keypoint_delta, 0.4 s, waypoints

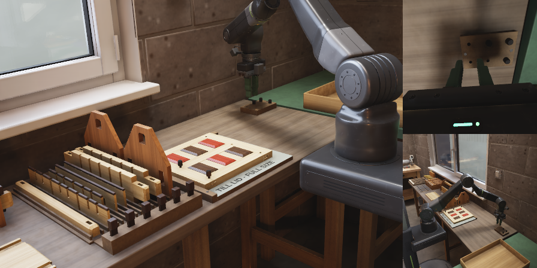R 158 482 1708, 0 100 0, 70 1 71, 25. Base. Camera 1359, -2 35 94, 100 6 0

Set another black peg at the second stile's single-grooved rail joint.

R513501547501501501501500501
